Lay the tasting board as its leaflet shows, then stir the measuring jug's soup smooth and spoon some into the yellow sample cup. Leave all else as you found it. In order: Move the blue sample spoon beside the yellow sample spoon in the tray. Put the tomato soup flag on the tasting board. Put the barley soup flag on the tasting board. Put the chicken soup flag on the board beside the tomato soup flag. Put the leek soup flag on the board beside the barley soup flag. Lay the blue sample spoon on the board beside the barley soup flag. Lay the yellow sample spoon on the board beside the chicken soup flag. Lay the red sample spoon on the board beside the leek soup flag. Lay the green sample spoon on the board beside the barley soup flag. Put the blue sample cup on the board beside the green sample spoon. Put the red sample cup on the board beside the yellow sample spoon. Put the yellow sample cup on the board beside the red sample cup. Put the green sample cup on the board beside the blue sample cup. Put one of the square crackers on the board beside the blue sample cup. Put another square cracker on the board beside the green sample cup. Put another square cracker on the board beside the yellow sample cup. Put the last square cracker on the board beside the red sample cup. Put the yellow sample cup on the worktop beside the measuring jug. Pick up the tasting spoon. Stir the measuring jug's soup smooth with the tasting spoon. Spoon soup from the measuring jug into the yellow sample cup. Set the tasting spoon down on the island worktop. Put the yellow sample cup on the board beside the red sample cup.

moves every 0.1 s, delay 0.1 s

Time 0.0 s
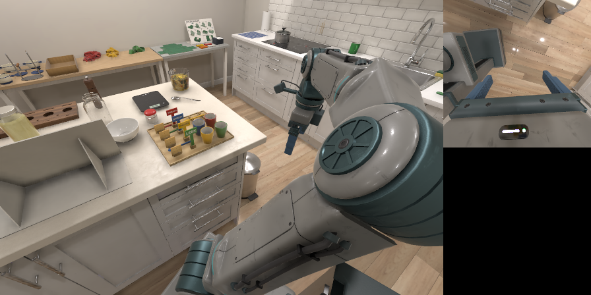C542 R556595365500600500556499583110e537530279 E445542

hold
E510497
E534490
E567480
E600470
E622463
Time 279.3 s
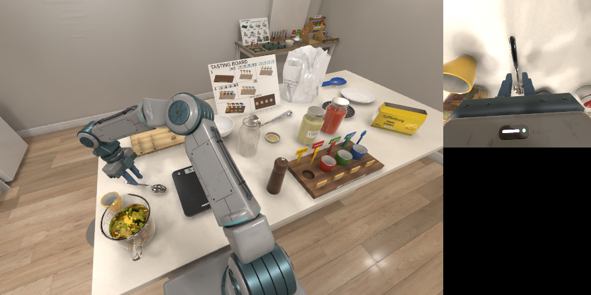C544 R418651360532594492526499597022e480566349 E476544

hold
hold
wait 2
R499501500
R498502500
R496503501
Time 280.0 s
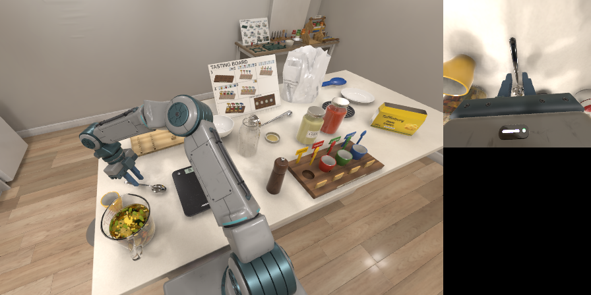C544 R417653361533594492524500597022e479567349 E476544

R496503501
R496503501
R496503501501501500500
R497504500
R499505500500500500500
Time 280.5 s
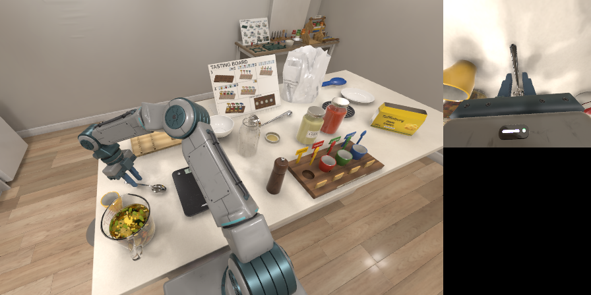C544 R415654361533594492525500597022e477569349 E476544

R500505500
R500505500
R500504500
R500504500
R500504500
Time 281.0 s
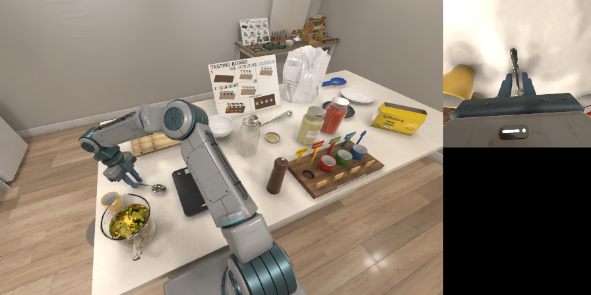C544 R415657361533594492525500597022e476571350 E476544

R500503500
R500504500
R500500500500500500478
hold
hold
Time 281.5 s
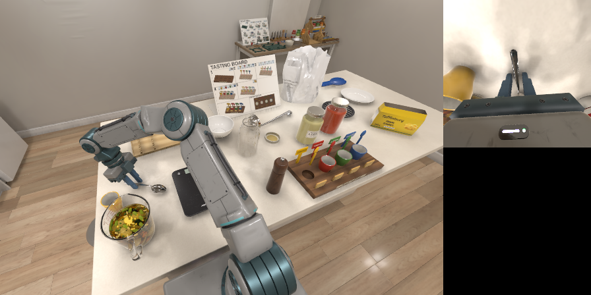C544 R415658361533594492525500597017e476571350 E476544

hold
hold
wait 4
R500497500
R500494500
R500491500
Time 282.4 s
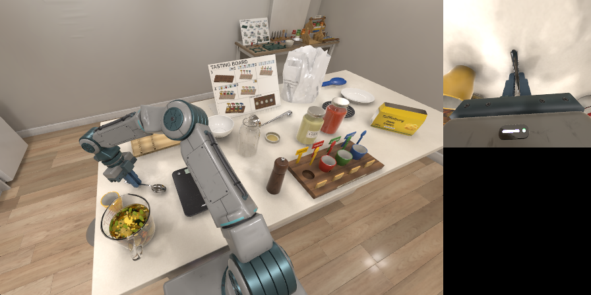C544 R415657361533594492525500597009e476571349 E476544

R500490500
R500493500
hold
hold
hold
R501491498500498500500
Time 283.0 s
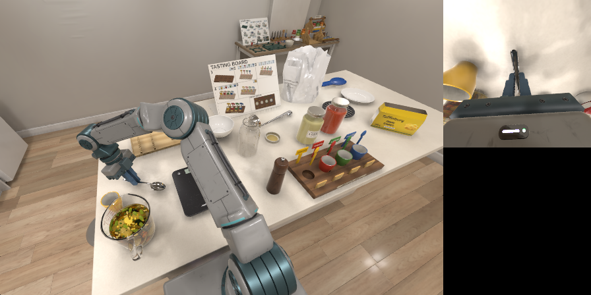C544 R415654361533594492525500597009e477569349 E476544

R501482495499496500500
R501473490499492500500
R500467484499487500500
R500462475499483500500e508477487
R501462468499480501500e510476486
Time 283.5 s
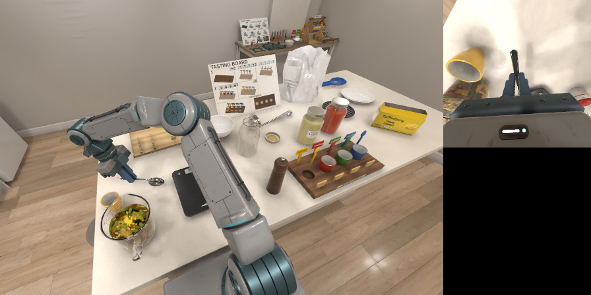C544 R415643357534594495513501599009e478562345 E476544

R502466463499479501500
R501469458499478501500
R500473455499478502500
R500476453499479503500
R501480452499479503500e507482483
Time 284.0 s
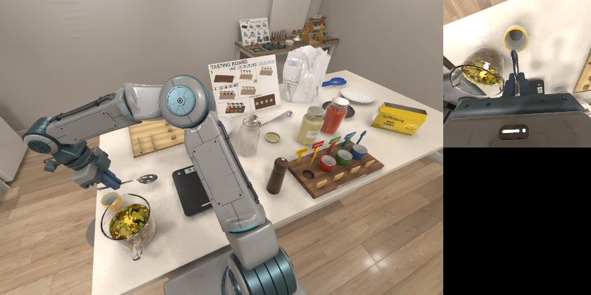C544 R416625336530595507473501596009e483549335 E476544

R500483451499479503500e505485485
R500489452500480503500e503487485
R500494453500481503500e501490485
R500501459500484503500e498494488
R499507467500488503500e496497492
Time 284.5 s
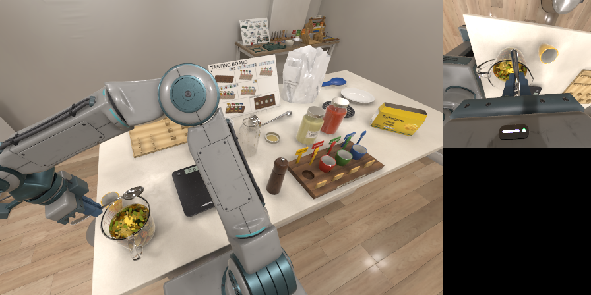C544 R416618307519597518436498577009e486540325 E476544

R500510478500493502500
R500510486500496501500
R500506494
hold
hold
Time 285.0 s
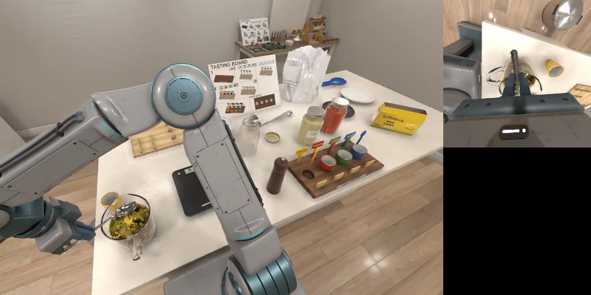C544 R416622299514597520428496570009e484540324 E476544

R500498501497500503500
R500497501495500506500
R501496503493501508500
R501496502491501510500
R500496502489501511500
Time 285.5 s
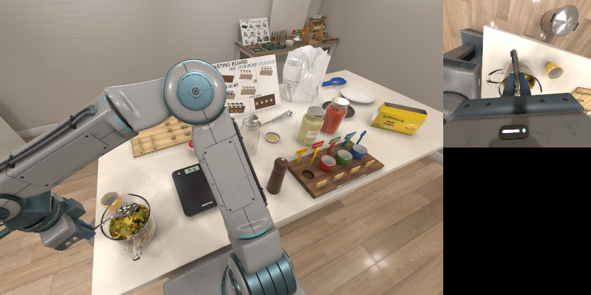C544 R416621299507599513429496570009e489539326 E476544

R501495503489500512500e530504520
R501496503489500512500
R502498503489500511500
R503500503490500510500
R503501503491500509500
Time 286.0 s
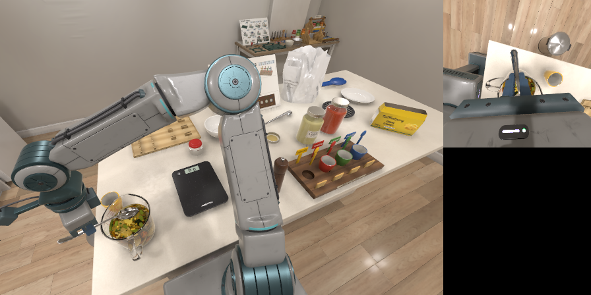C544 R416619300486599493430495572009e505541335 E476544

R503501504491501509500
R503501504491501509500
R504501504491500509500
R504501503491499509500
R504502504492500508500
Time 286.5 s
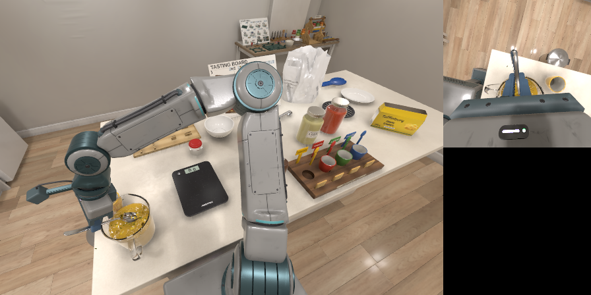C544 R418620302469592476432496573009e518548345 E476544

R504503504492500508500
R504503504492500508500
R505503505492500508500
R505503505492500508500
R505503505492500508500
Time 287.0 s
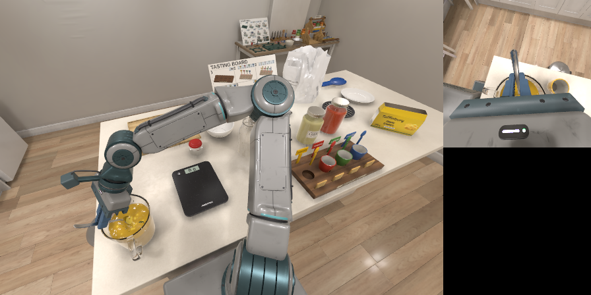C544 R420621305456581463432497573009e529559354 E476544

R505503505492500507500
R504502505493500506500e516529513
R502502509495500505500
R499502511496500504500
R494501505
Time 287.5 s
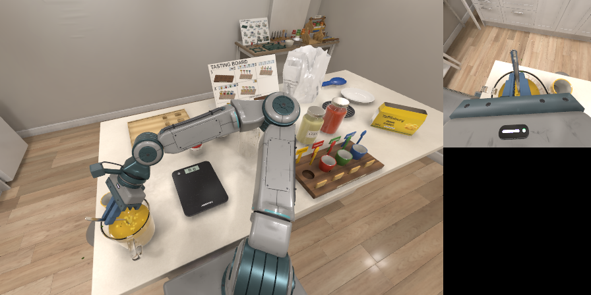C544 R422622308446570453432498574009e538574362 E476544

R489500496499500501500
R493500488
R502500484
R511499487
R516499494
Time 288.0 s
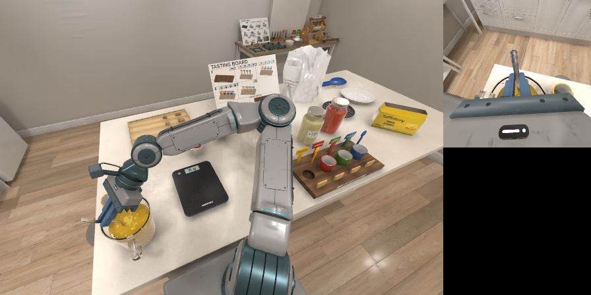C544 R420622305444567451433498574009e536574362 E476544

R517500503
R514500510
R507500515
R498501517
R489501514
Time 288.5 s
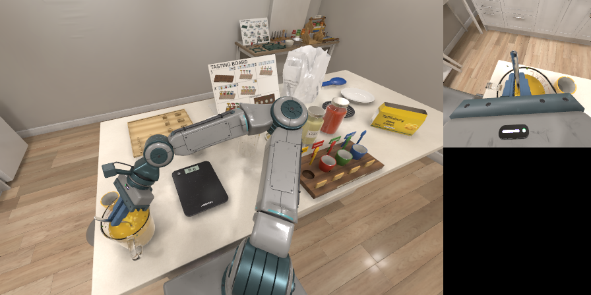C544 R427622308444567451433498574009e544577362 E476544

R484500507
R483500497
R486500489
R494499484e490492499
R503499483
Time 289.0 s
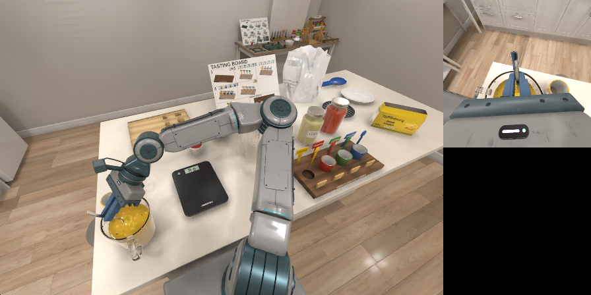C544 R420622309445567451432498574009e537576363 E476544

R511499487500500501500
R516500493
R517500503
R514500511
R506500515
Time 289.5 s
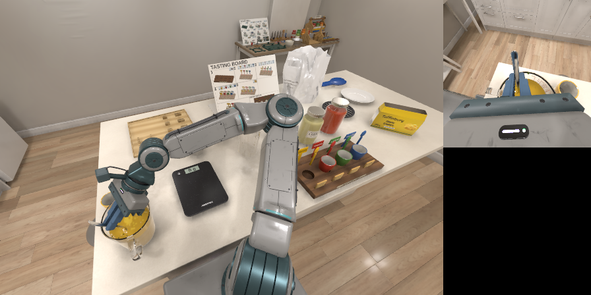C544 R425622305444567451433497574009e541574361 E476544

R497500517
R489500513
R484500506
R483500497
R486500490
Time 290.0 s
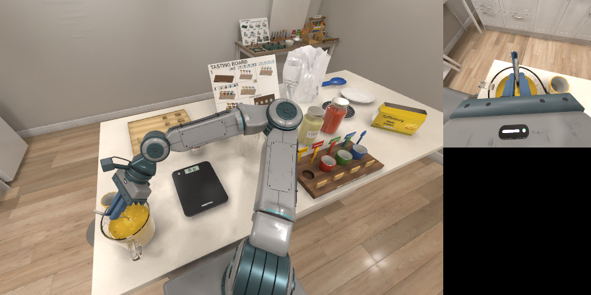C544 R423622311444567451432498574009e540578363 E476544

R495500485
R503500483
R511499487
R516499493
R517499503e518509500
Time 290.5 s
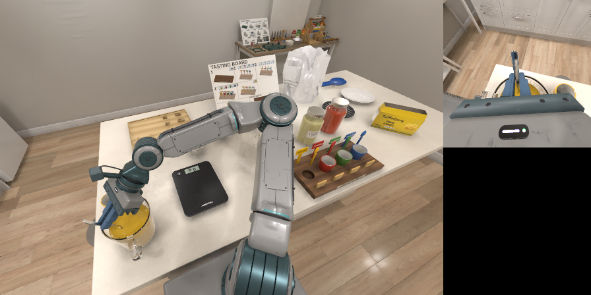C544 R422622304444567451433497574009e537573362 E476544

R514500511
R506501515
R497500516
R489500513
R484500507
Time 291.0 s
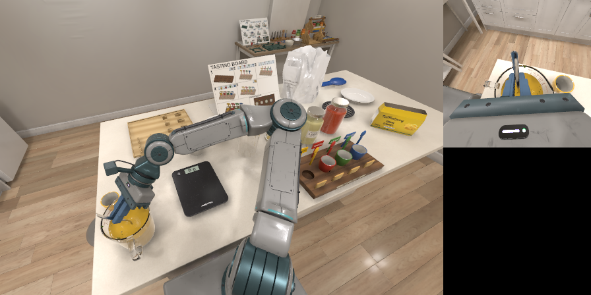C544 R426622310444567451432498574009e542579363 E476544

R483500498
R486500490
R495500484
R503500483
R511499488
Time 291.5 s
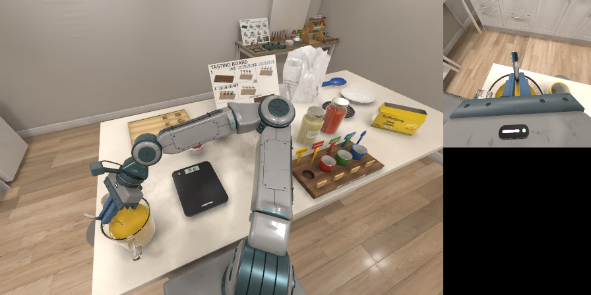C544 R420623307445567451432498574009e536575363 E476544

R516499493
R517500502
R514500511
R506500516
R499500516
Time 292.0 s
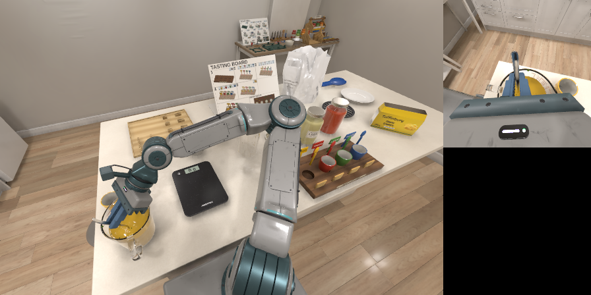C544 R427623306444567451433497574009e543576361 E476544

R497500510
hold
R500500501
hold
hold
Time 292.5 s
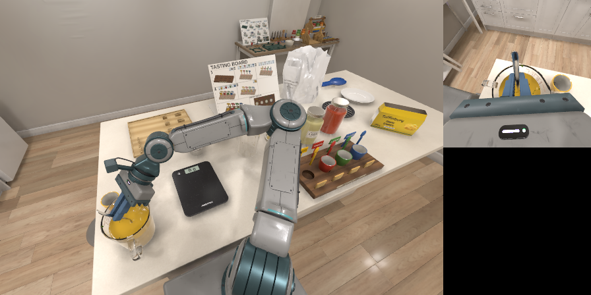C544 R426622310444567451432498574009e544578362 E476544

hold
hold
R492500503e491502503
R484500503e484502505
R482500497
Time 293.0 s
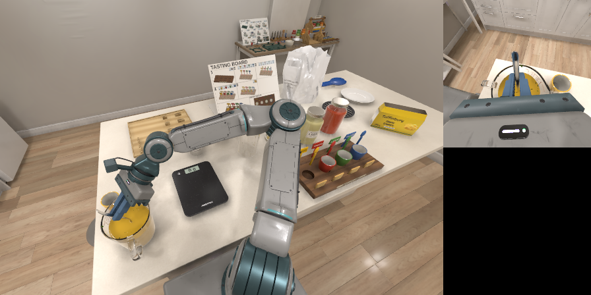C544 R424622311444567451432498574009e540579364 E476544

R487500490
R495500485
R503500483
R511499487
R516499493
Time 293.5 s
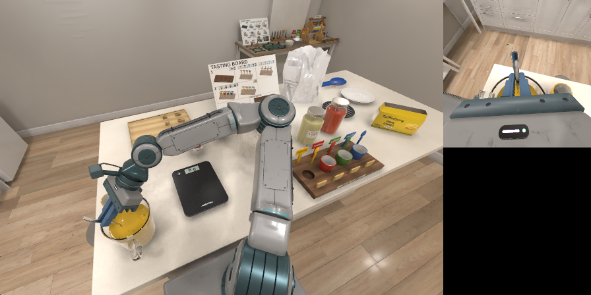C544 R420623305444567451433497574009e536575362 E476544

R517500502
R514500510
R506500515
R497500517
R489500513
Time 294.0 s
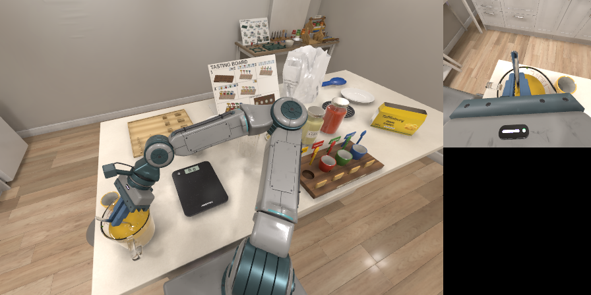C544 R427622309444567451432497574009e544578362 E476544

R484500506
R483500497
R486500490
R494500485
R503500483
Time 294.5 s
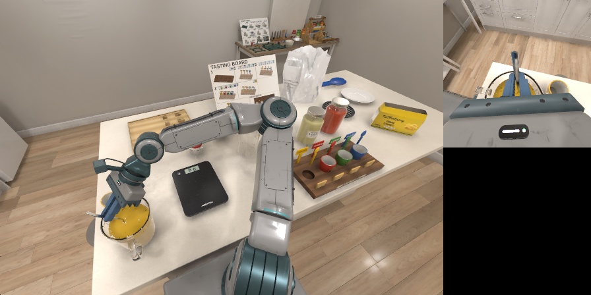C544 R420622309444567451432498574009e537577363 E476544

R511499487
R517499493
R517499502e518509500
R514500511
R506500516
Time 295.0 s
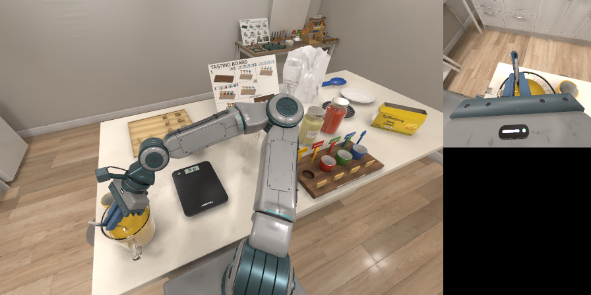C544 R425622304444567451433497574009e541575361 E476544

R497500517
R489501513
R484501506
R483500497
R486499490
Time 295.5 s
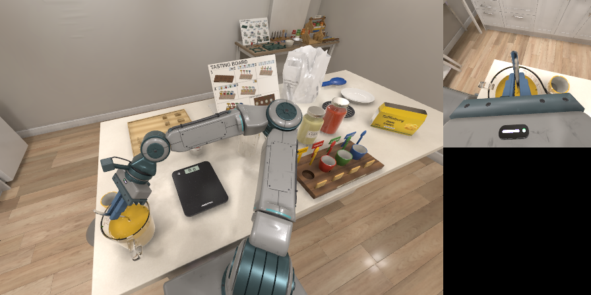C544 R423622311444567451432498574009e540579363 E476544

R494499485
R503500483
R511500487
R516500493
R517499502
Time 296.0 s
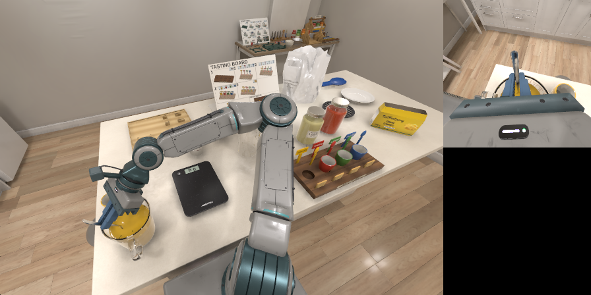C544 R422622304444567451433497574009e537574362 E476544

R514499511
R506500516
R498501517
R489501513
R484500506e484503505
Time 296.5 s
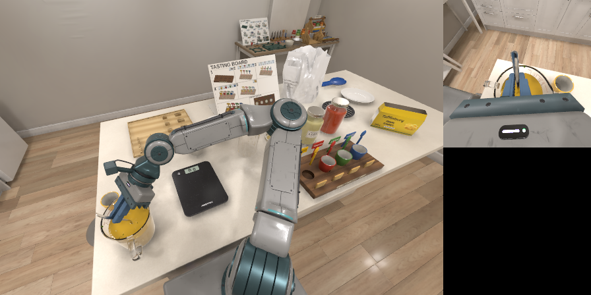C544 R426622310444567451432498574009e544578362 E476544

R483500497
R486500490
R494499485
R503499483
R511499487
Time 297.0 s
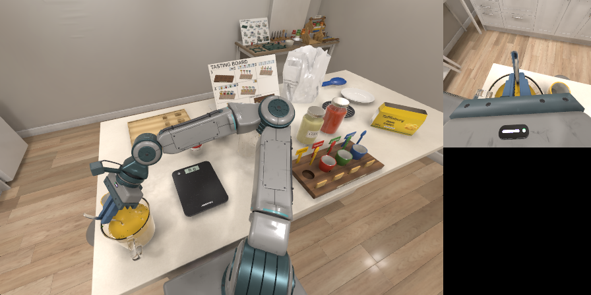C544 R420622307444567451432498574009e536576363 E476544

R516500493
R514500503
R509500511
R499500510
R492500505500500499500
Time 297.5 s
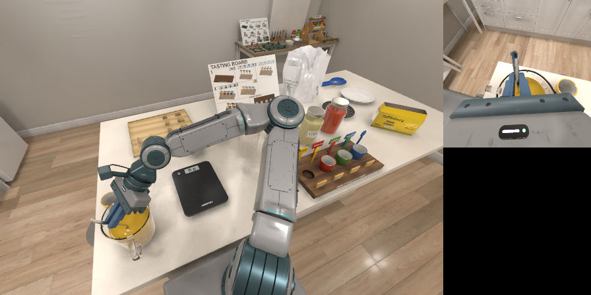C544 R426622306444567451432497574009e542576362 E476544

R491499500503500497500
R494498497506500495500
R495496495508500493500
R494496494509500491500
R493496493510500489500
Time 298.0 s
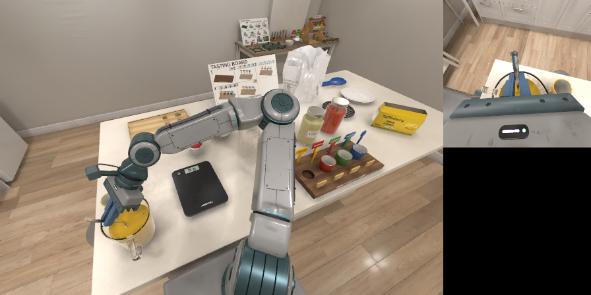C544 R422622306449574456432497573009e535568359 E476544

R493496493511500489500
R494496494512500489500e471470479
R495497495512500489500
R495497495511500489500
R495497495511500489500
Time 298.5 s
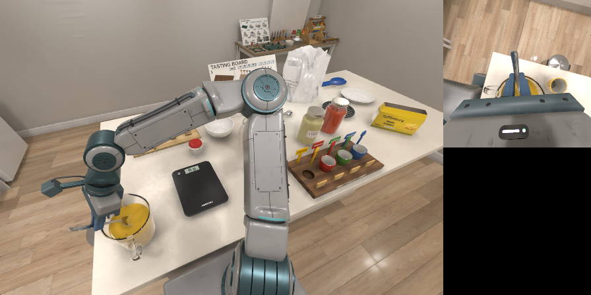C544 R418620302468592475431495573009e517548346 E476544

R496498496512500489500
R497498496512500489500
R497499497511500489500
R497501498511500489500
R498503498511500489500
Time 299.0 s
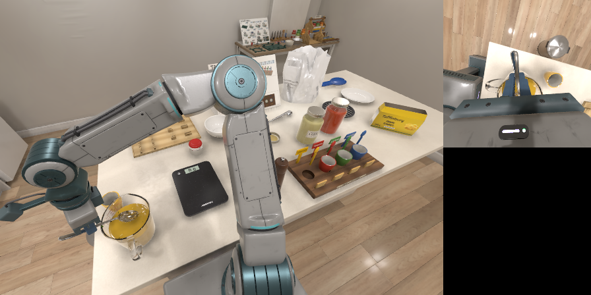C544 R416619300486599494430494572009e505540335 E476544

R499504498512500489500
R500504499511500489500
R500503500510500490500
R499503500509500492500
R500503499507500494500
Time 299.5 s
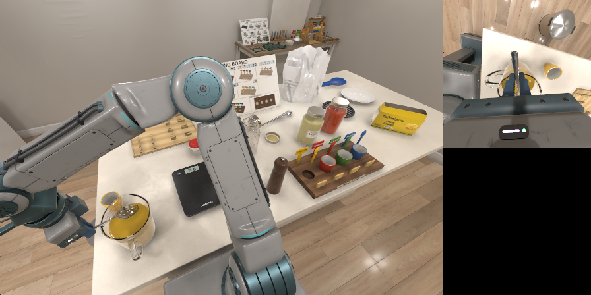C544 R416621300506599514429494571009e490538325 E476544

R500501500504500497500
hold
hold
hold
hold
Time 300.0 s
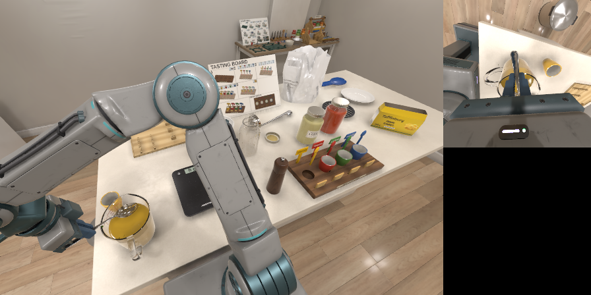C544 R416622300511597521429493570009e485538322 E476544

hold
hold
hold
hold
hold
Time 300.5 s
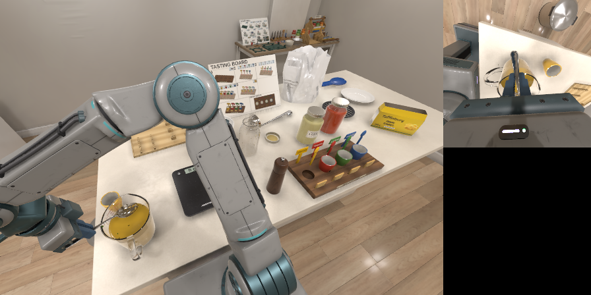C544 R416622300511597521429493570009e485538322 E476544

hold
hold
hold
hold
hold
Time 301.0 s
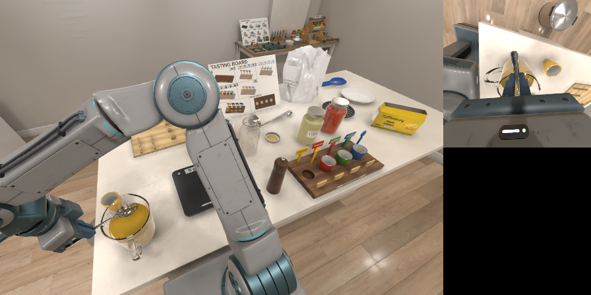C544 R416622300511597521429493570009e485538322 E476544

hold
hold
hold
hold
hold
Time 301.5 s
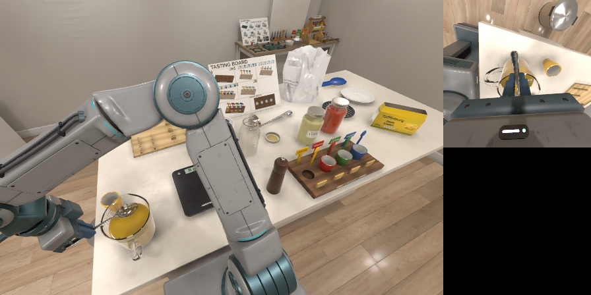C544 R416622300511597521429493570009e485538322 E476544

hold
hold
hold
hold
hold
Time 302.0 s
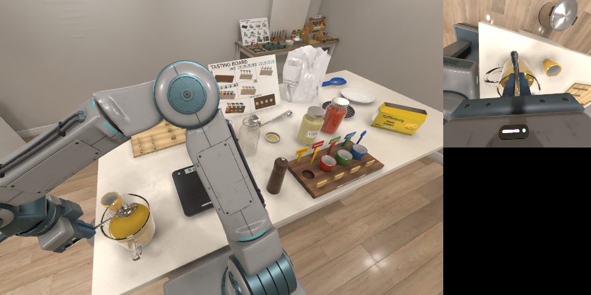C544 R416622300511597521429493570009e485538322 E476544

hold
hold
hold
hold
hold
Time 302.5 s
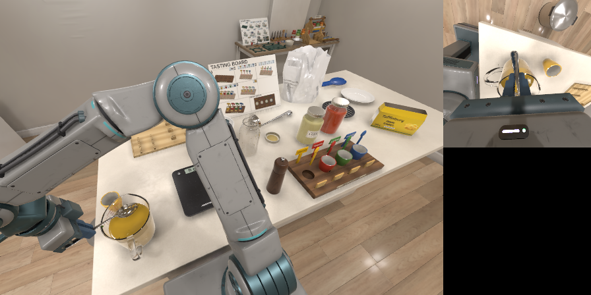C544 R416622300511597521429493570009e485538322 E476544

hold
hold
hold
hold
hold
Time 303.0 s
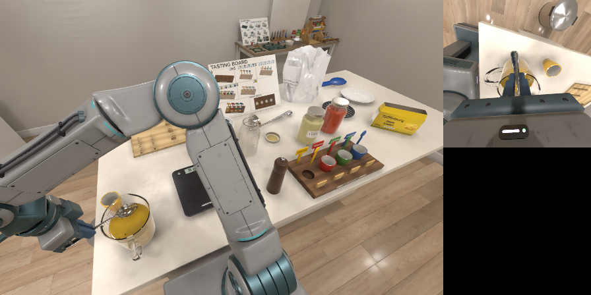C544 R416622300511597521429493570009e485538322 E476544

hold
hold
hold
hold
hold
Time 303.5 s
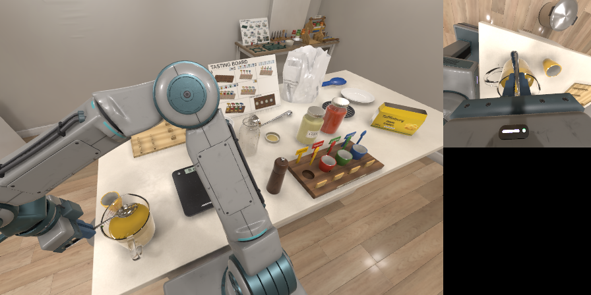C544 R416622300511597521429493570009e485538322 E476544

hold
hold
hold
R504509503497499499500
R507516505493498499500
